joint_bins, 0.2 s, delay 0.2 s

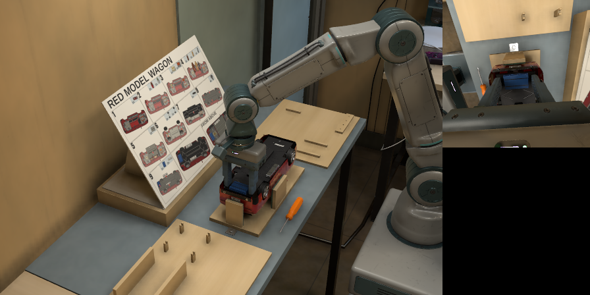R joints -15 16 18 104 -6 60 -54, 456 233 114, 0 0 -100, 100 -1 0, 55. Torso joints 369. Camera -48 1219 983, 40 -72 -57, -88 -48 -2

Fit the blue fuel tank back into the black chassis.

129 124 129 122 130 138 127 127 128
